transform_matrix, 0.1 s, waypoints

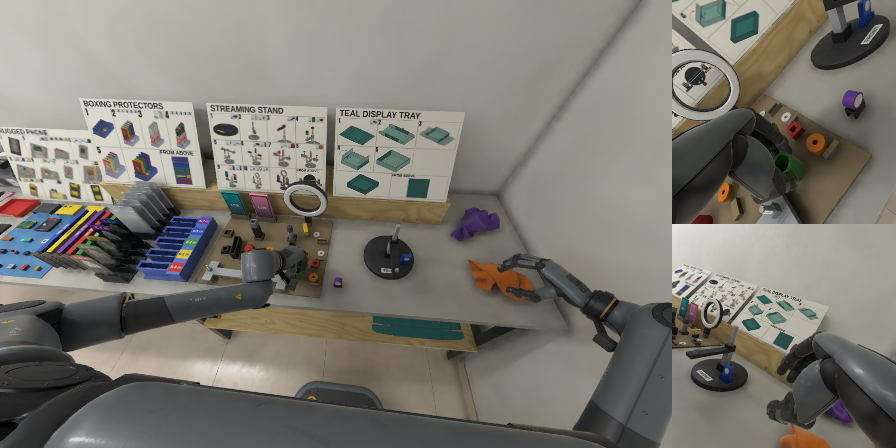R 430 -404 182, 32 49 -81, 82 28 49, 36, tips 17 20 124, 26 73 125, 6 73 125, -15 73 121. L 464 167 48, -1 0 -100, -94 33 1, 23, tips 16 -26 123, 25 -65 124, 6 -66 124, -13 -41 58. Head 6 50. Camera 127 8 709, 64 7 -77, 10 -99 0
right matrix: -0.471 0.823 0.317 0.430 0.823 0.280 0.495 -0.404 0.319 0.494 -0.809 0.182; gripper: 0.036; thumb: 0.017 0.020 0.124; index: 0.026 0.073 0.125; middle: 0.006 0.073 0.125; ring: -0.015 0.073 0.121
left matrix: -0.330 -0.944 -0.012 0.464 -0.944 0.330 -0.002 0.167 0.006 0.010 -1.000 0.048; gripper: 0.023; thumb: 0.016 -0.026 0.123; index: 0.025 -0.065 0.124; middle: 0.006 -0.066 0.124; ring: -0.013 -0.041 0.058
head: 0.102 0.873

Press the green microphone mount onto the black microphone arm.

right matrix: -0.467 0.825 0.317 0.430 0.826 0.279 0.490 -0.404 0.316 0.491 -0.812 0.183; thumb: 0.017 0.021 0.124
left matrix: -0.329 -0.944 -0.005 0.464 -0.944 0.329 0.004 0.145 -0.002 0.006 -1.000 0.077; gripper: 0.008; thumb: 0.021 -0.058 0.110; index: 0.024 -0.048 0.118; middle: 0.006 -0.049 0.117
head: 0.096 0.873
